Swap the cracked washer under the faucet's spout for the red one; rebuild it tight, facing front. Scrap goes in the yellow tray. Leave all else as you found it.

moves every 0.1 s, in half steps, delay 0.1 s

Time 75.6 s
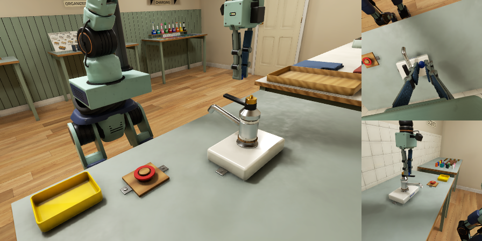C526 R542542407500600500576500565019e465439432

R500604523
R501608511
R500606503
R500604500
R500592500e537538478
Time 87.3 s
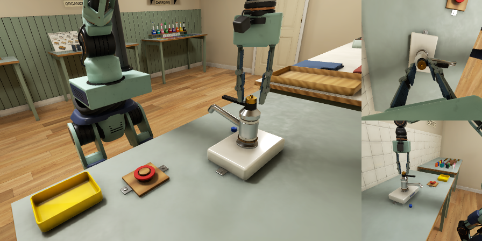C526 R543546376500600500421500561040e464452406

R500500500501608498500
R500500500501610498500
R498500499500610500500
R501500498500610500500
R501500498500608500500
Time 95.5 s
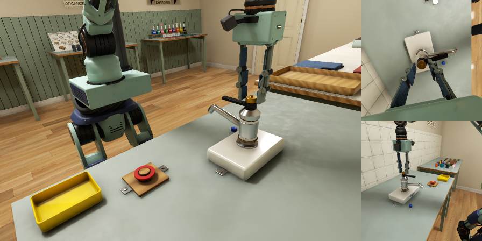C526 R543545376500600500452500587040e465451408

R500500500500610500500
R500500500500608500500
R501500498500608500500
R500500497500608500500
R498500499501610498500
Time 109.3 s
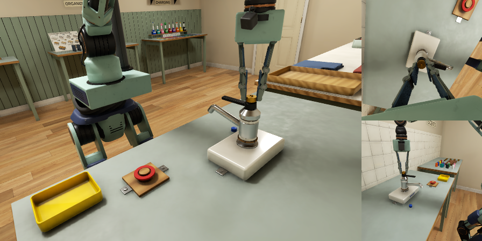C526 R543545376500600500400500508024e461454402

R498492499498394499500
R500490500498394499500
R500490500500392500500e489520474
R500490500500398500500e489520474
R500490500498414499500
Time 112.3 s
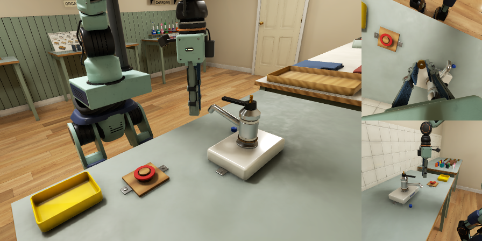C526 R507558381500600500541500591024e447436419

R500560500500578500500
R500548500500554500500
R500552500498528499500
R500564500
R500570500
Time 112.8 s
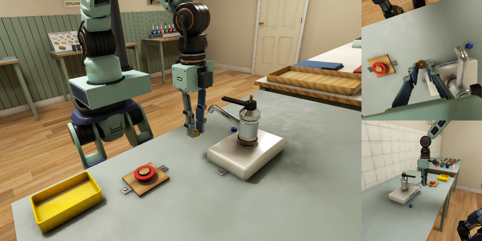C526 R507575381500600500576500565024e455442415

R500568500
R500554500
R500536500
R500516500
R500506500
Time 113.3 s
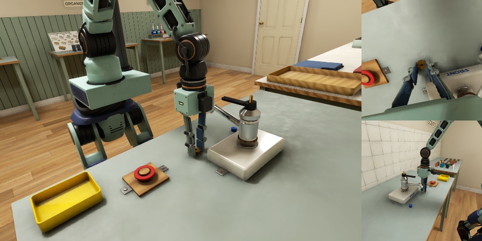C526 R507587381500600500576500565024e461447410

hold
hold
R500506500500500500515
hold
hold
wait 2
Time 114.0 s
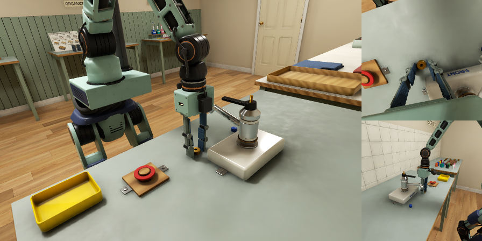C526 R507588381500600500576500565039e461448410

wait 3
R500476500
R500448500
R500422500
R500406500
R500398500
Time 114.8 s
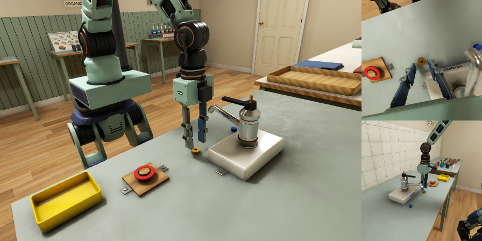C526 R507575381500600499576500565040e454440416

R502398501
R511400499503500500500
R522400497
R538412494
R557420491500500500505e509504495
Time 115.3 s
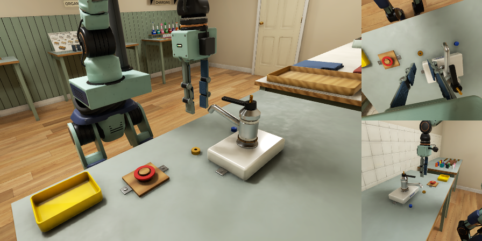C526 R510547381501600500576500565040e447434425

R577436488
R587456486
R598474484
R599492486
R581520487
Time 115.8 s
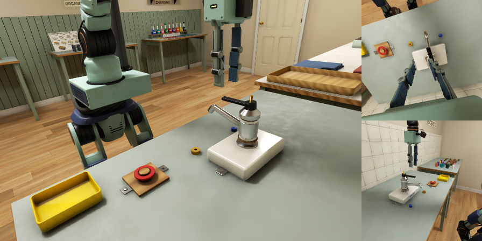C526 R533533377500600500576500565045e460442418

R556546490500500500500
R529562495
R510566497
R500554500
R500536500
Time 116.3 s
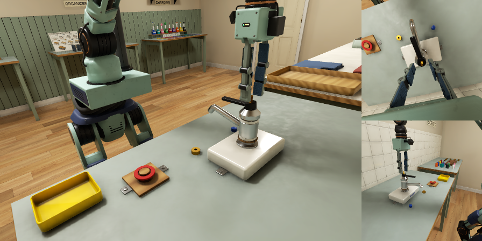C526 R543547375500600500576500565045e468450413

R500520500
hold
hold
R500498500500500500476
hold
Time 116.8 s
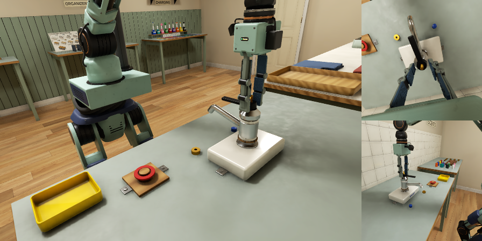C526 R543550375500600500576500565044e469450413

hold
hold
hold
hold
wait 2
R500476500
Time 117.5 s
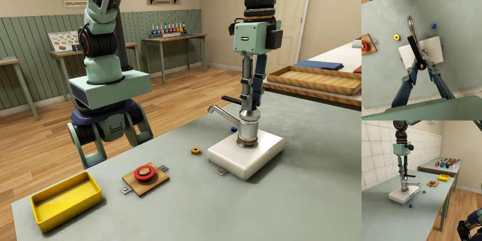C526 R543550375500600500576500565029e469450413

R499450502
R501426506
R507418513498500499500
R525438537497500498500
R538468562497500498500
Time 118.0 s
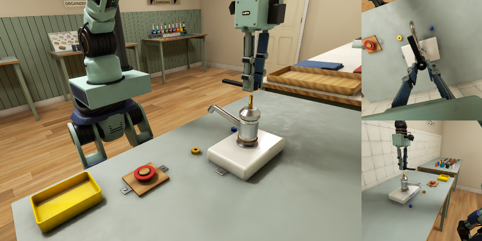C526 R544534378501600499576500565029e466446418

R550492579495500496500
R554502584495500494500
R551514585495500494500
R551528582496500495500
R545550573496500495500
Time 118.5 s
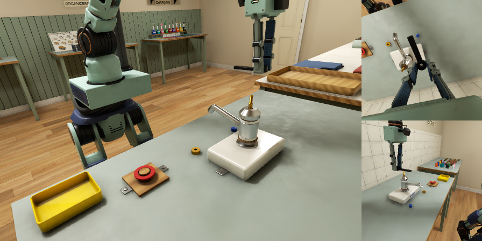C526 R558534400505600494576500565029e472445427

R538566559496500495500
R527580544
R518594529e532528494
R510600513e530532488
R504602505500500497500e529532489
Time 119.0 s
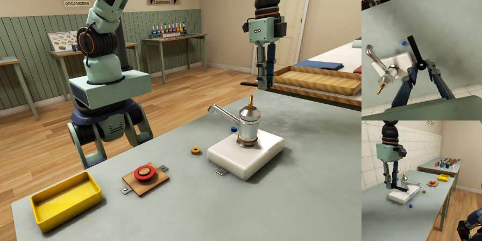C526 R566555413507599492576499565029e481452429

R502600501
R500598500
R498584499
R498568499
R500550500
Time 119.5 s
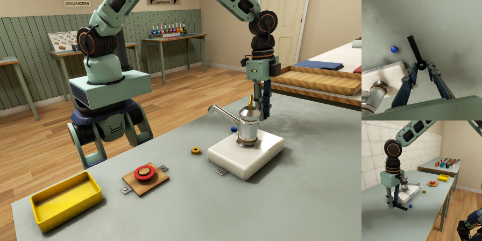C526 R566581413508599492576499565029e489461426

R500534500
R500518500
hold
hold
R500504500499500502515
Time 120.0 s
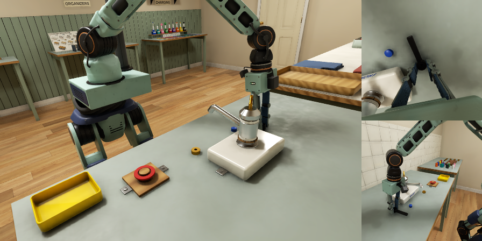C526 R566587413509599492576499565029e491464426

hold
R500502500500500500500
hold
hold
hold
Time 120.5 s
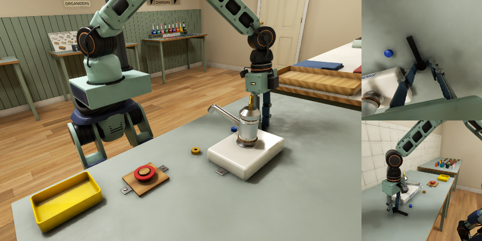C526 R566588413508599492576499565043e491464426

R498474499
R498444499
R500416500
R500400500
R500392497
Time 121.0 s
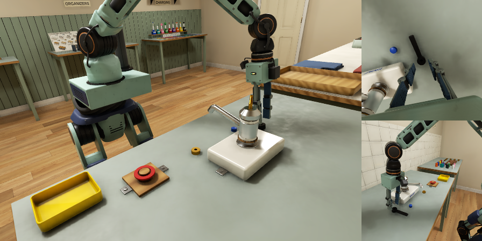C526 R566574413508599492576499565044e485456428

R496394495
R488398483502500501500
R480402467503500502524e461472488
R471418450504500505500e464480478
R462434435504500505500e468486476
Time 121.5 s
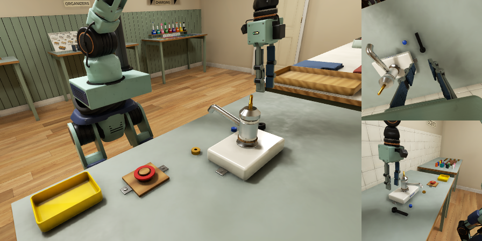C526 R563546408508599493576499565049e474447427

R451452422505500506500
R446472416505500506500
R445488407505500506500
R447502411506500505500
R455532427505500506500
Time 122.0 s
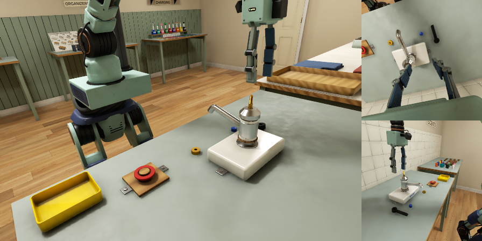C526 R549536385503600498576499565068e467446418

R467558447
R485574471
R495574491500500500500
R500560500
R502538501
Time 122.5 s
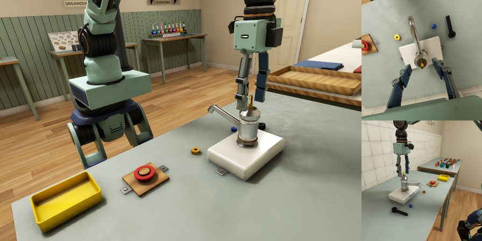C526 R543553375500600501576500565068e469452412

R502518501
hold
hold
R500498500500500500477
hold
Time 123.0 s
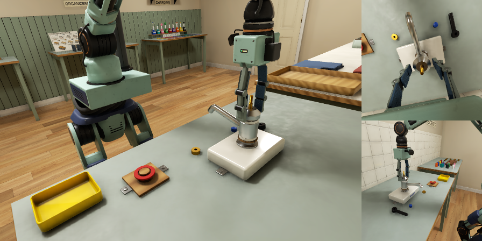C526 R543556375500600500576500565068e470452411

R500500500
hold
hold
hold
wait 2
R500474500
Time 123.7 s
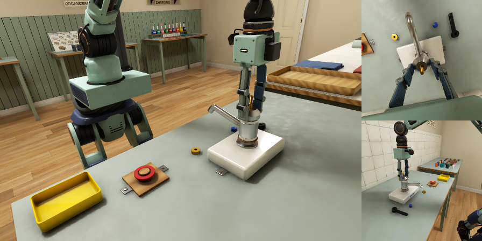C526 R543556375500600500576500565053e470452411

R500446500
R499416502
R495404504
R477416510
R454438517
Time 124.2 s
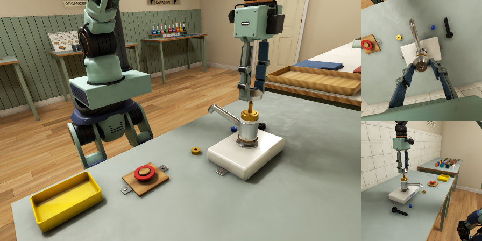C526 R542538376501600500576500565053e464446416

R426466527
R408490535
R400500539
R401502540
R401510537
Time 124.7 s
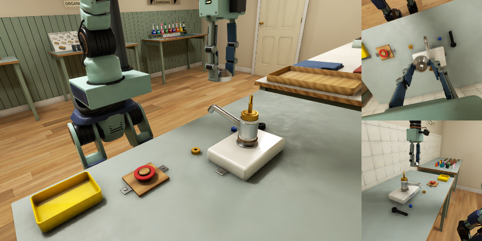C526 R519532384501600500576500565053e446432430

R404520537
R413540534
R422560529
R440580522
R462594514
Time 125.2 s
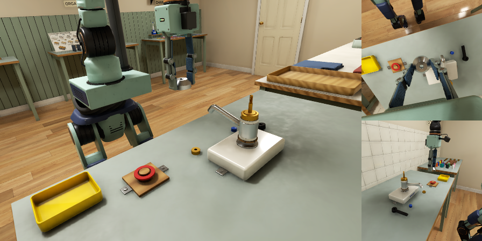C526 R495543394501600500576500565053e436427440

R480602507
R490606503
R497604500
R500602500e547534433
R503592500e546536440
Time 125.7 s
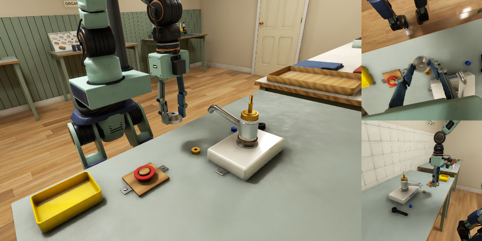C526 R491571395500600501576500565053e447434424

R501574498e541534456
R500554500e534526473
R500536500e523518483
R500518500e512510491
Re505504496
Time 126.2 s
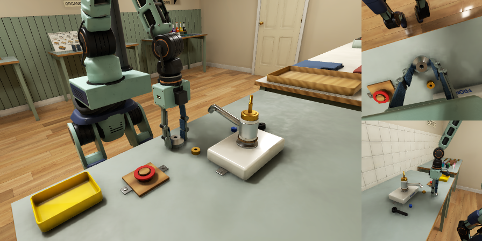C526 R491587395500600500576500565053e454440417

hold
hold
R500508500500500500515
hold
R500504500
hold
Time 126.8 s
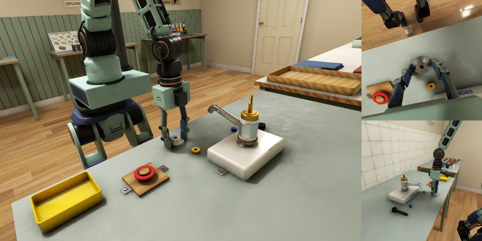C526 R491588395500600500576500565067e455440416

hold
hold
R500476500
R500446500
R500416500
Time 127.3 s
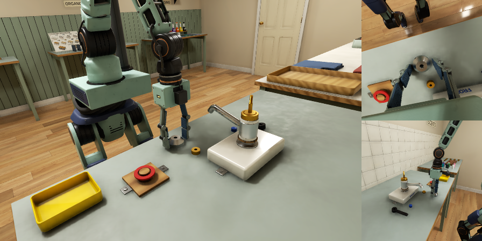C526 R491582395500600500576500565068e451437419

R499402502
R500402500
R502412501502502501500
R502432501502510501500
R503448500500524500500
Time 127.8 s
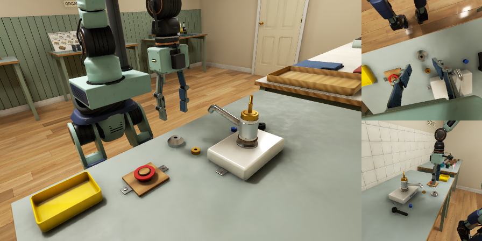C526 R491559395500600500578500563068e439429434

R505444496500552500500
R514432495502578501500
R527430491503594500500
R542438484503600500489
R557452478502600501500
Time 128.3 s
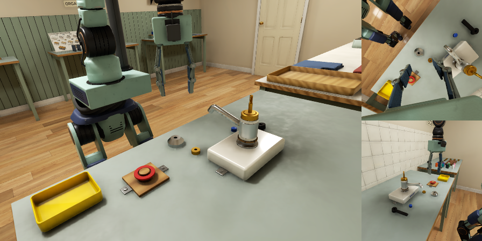C526 R497541393500600500600500494067e437427440

R571466474500602500500
R586482467500602500500
R595492465501600498500
R602498462501600498500
R601500464498598499500
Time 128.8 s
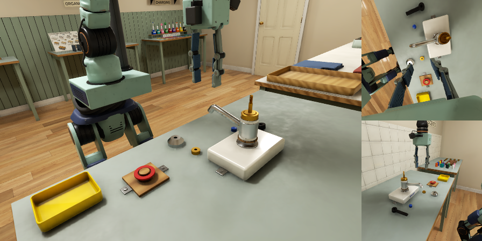C526 R521536384500600501552501415057e453434429

R596506463498596499500
R592514465500596497500e573552468
R571542474500596497500
R542568484498588499500
R520572493498572499500e549528515
